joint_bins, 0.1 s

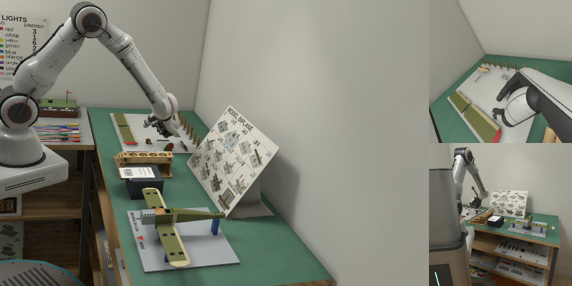R joints 22 29 111 64 55 -68, 655 4 99, -1 78 -63, 97 -14 -19, 9, tips 21 44 177, 24 87 178, 7 62 106, -14 57 94, -30 56 85. Torso joints 485. Base. Camera -599 -1291 793, 74 56 -38, 64 -75 16

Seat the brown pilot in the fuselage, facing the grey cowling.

125 122 139 153 117 109 17 128 128 128 128 128 128 128 128 128 128 128 128 128 128 128 128 128 128 128
